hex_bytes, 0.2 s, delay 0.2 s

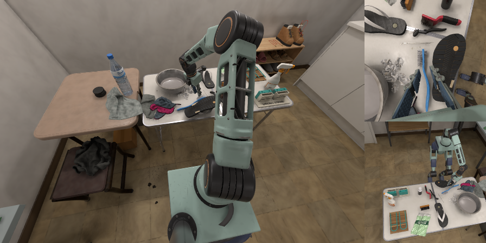R 108 609 658, 29 95 14, 64 -8 -77, 31. Base. Camera 729, 0 83 55, 100 0 0

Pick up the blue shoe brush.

7097988F48188047C6D15800800800
